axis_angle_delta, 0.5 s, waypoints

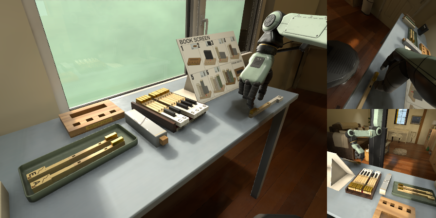R 338 -171 69, -6 -20 -98, 32 93 -20, 27, tips 20 24 149, 20 88 150, 8 52 89, -13 48 79. Base. Camera 284 521 373, 49 -73 -47, -84 -55 -3

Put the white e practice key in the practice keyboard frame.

position: 0.1 -0.1 -4.2; rotation: -0.27 0.65 0.71 0.5; gripper: 2.7; thumb: 0.0 0.0 0.0; index: 0.0 0.0 0.0; middle: 0.0 0.0 0.0; ring: 0.0 0.0 0.0
base: 0.0 0.0 0.0
